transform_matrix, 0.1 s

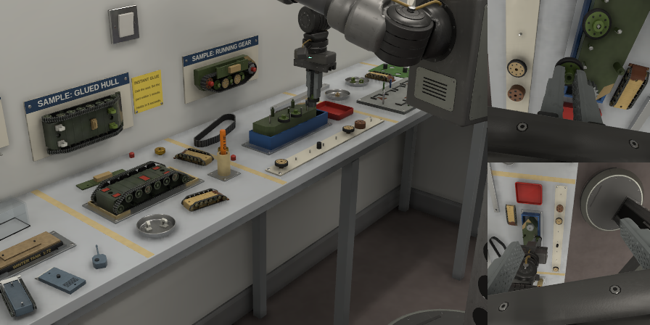R 456 -77 507, 0 0 -100, -79 -61 0, 110. L 488 181 122, 0 0 -100, 95 32 0, 11. Base. Camera -904 1157 694, 80 -43 -42, -48 -88 -2
right matrix: 0.612 -0.791 0.003 0.456 -0.791 -0.612 -0.001 -0.077 0.003 -0.002 -1.000 0.507; gripper: 0.110
left matrix: -0.325 0.946 -0.003 0.488 0.946 0.325 0.000 0.181 0.001 -0.003 -1.000 0.122; gripper: 0.011
base: 0.000 0.000 0.000

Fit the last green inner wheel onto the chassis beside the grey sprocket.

right matrix: 0.612 -0.791 0.003 0.457 -0.791 -0.612 -0.001 -0.077 0.002 -0.002 -1.000 0.507
left matrix: -0.326 0.946 -0.002 0.506 0.946 0.326 0.001 0.187 0.002 -0.002 -1.000 0.120; gripper: 0.008
